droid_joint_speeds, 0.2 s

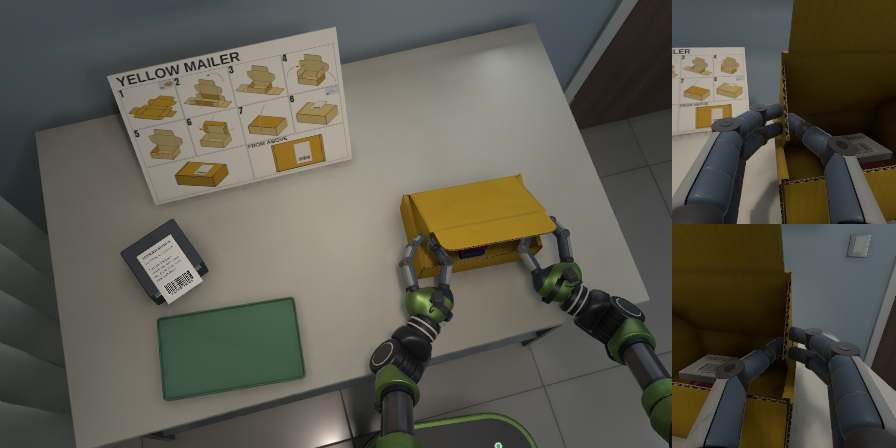R joints 6 -2 49 114 -67 -59, 539 -134 907, 97 20 14, 18 -97 14, 0, tips 0 -4 144, 12 12 146, -12 11 145. L joints -13 -5 54 138 -51 -71, 529 80 910, 99 -8 14, -6 -99 -14, 0, tips 0 8 145, 12 -8 146, -12 -6 146. Torso joints 778. Base. Camera 158 316 2144, 33 -6 -94, -14 -99 1

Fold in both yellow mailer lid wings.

[0.00, -0.01, 0.01, 0.00, 0.00, 0.00, 1.00, 0.000, -0.068, 0.040, 0.000, 0.103, 0.049, 0.000, 0.014, 0.007, -0.01, 0.00, 0.00, 0.01, 0.00, 0.00, 1.00, 0.000, 0.000, 0.000, 0.000, 0.000, 0.000, 0.000, 0.000, 0.000, 0.000, 0.000, 0.000, 0.00]
